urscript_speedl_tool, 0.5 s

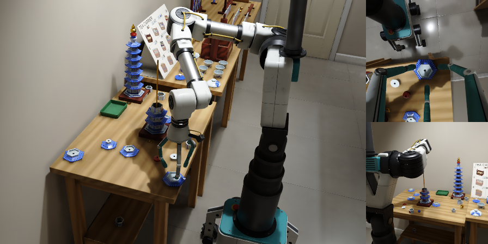R 30 914 1057, -1 100 1, -81 -1 -58, 69, tips 0 -41 199, 35 20 199, -35 21 199. Base. Camera 979, 3 55 83, 100 -6 0

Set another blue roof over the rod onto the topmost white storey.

speedl(in_tool([-0.004, -0.003, 0.071, 0.02, 0.00, 0.02]), a=5)
rq_move(154)
set_thumb([0.000, 0.000, 0.000])
set_index([0.000, 0.000, 0.000])
set_middle([0.000, 0.000, 0.000])
set_base([0.000, 0.000, 0.000])
